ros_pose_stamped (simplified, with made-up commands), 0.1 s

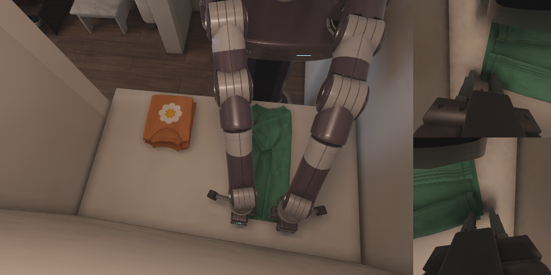R 628 -71 23, 16 0 -99, 99 0 16, 33. L 630 67 23, 16 0 -99, -99 0 -16, 34. Base. Camera 677 -88 916, -32 -14 -94, -15 98 -9
right_pose: {position: {x: 0.6284, y: -0.0705, z: 0.0233}, orientation: {x: 0.705, y: 0.705, z: 0.057, w: 0.057}}
right_gripper: {position: 0.0325}
left_pose: {position: {x: 0.6304, y: 0.0668, z: 0.0232}, orientation: {x: -0.706, y: 0.704, z: -0.058, w: 0.058}}
left_gripper: {position: 0.0340}
base: {forward: 0.0000, left: 0.0000, turn_left: 0.000}

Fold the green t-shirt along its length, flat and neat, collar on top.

right_pose: {position: {x: 0.6277, y: -0.0702, z: 0.0210}, orientation: {x: 0.705, y: 0.705, z: 0.056, w: 0.057}}
left_pose: {position: {x: 0.6297, y: 0.0664, z: 0.0215}, orientation: {x: -0.706, y: 0.704, z: -0.058, w: 0.058}}
base: {forward: -0.0001, left: 0.0000, turn_left: 0.000}
